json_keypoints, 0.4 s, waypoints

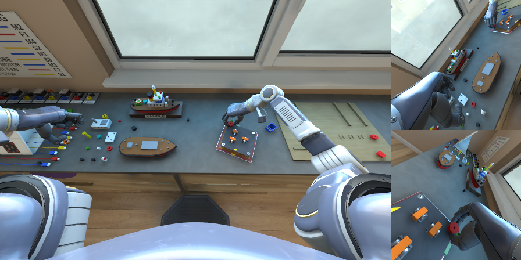R 517 -188 47, 0 0 -100, 20 98 0, 23, tips 11 29 124, 23 67 125, 7 67 125, -10 41 57, -21 41 52. L 344 420 232, 0 -1 -100, -88 48 0, 21, tips 17 -22 107, 17 -72 108, 6 -43 74, -10 -40 66, -21 -39 60. Base. Head 0 57. Camera 102 0 632, 54 0 -84, 0 -100 0
{"right": {"points": [516.7, -187.9, 167.2, 512.8, -208.7, 47.2, 521.3, -166.8, 47.2], "thumb": [11.1, 29.0, 123.5], "index": [23.3, 66.9, 124.7], "middle": [6.6, 66.6, 124.8], "ring": [-9.5, 41.1, 57.2], "little": [-21.3, 40.5, 52.1]}, "left": {"points": [344.3, 420.6, 352.2, 326.5, 429.7, 232.2, 361.9, 410.1, 232.3], "thumb": [17.0, -22.2, 106.6], "index": [16.7, -72.0, 107.5], "middle": [6.1, -43.4, 74.2], "ring": [-9.7, -40.2, 66.3], "little": [-21.4, -39.1, 59.7]}, "base": [0.0, 0.0, 0.000], "head": [0.000, 1.000]}

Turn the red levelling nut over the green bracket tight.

{"right": {"points": [515.9, -188.3, 166.5, 510.8, -200.0, 46.4, 521.8, -175.2, 46.6], "thumb": [18.9, 38.2, 121.5], "index": [22.6, 63.6, 123.9], "middle": [6.3, 63.2, 123.4], "ring": [-10.6, 41.9, 56.4], "little": [-21.4, 41.5, 51.2]}, "left": {"points": [344.1, 420.7, 352.3, 326.2, 429.9, 232.2, 361.8, 410.2, 232.3], "thumb": [17.3, -22.5, 106.7], "index": [16.7, -72.1, 107.6], "middle": [6.1, -43.2, 74.7], "ring": [-9.8, -40.5, 66.7], "little": [-21.1, -38.4, 58.9]}, "base": [0.0, 0.1, 0.000]}
